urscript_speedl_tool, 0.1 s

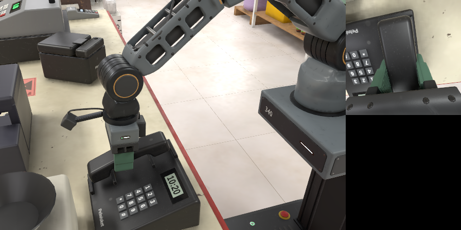R -109 465 557, -6 100 -1, -30 -1 95, 40. Camera 1397, 0 54 84, 100 0 0

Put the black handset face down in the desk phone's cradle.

speedl(in_tool([-0.005, 0.000, 0.024, 0.00, 0.00, 0.00]), a=5)
rq_move(174)
